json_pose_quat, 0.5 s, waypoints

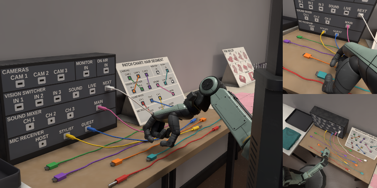R 317 336 821, -38 28 -88, 52 85 4, 14, tips 22 33 129, 23 79 131, 8 52 89, -13 48 79. Base. Camera -597 243 1205, 96 15 -22, 16 -99 0
{"arm": {"position": [0.317, 0.336, 0.821], "rotation": [0.229, -0.257, -0.935, -0.084], "gripper": 0.014, "thumb": [0.022, 0.033, 0.129], "index": [0.023, 0.079, 0.131], "middle": [0.008, 0.052, 0.089], "ring": [-0.013, 0.048, 0.079]}, "base": [0.000, 0.000, 0.000]}

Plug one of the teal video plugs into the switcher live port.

{"arm": {"position": [0.300, 0.346, 0.792], "rotation": [0.228, -0.259, -0.935, -0.085]}}
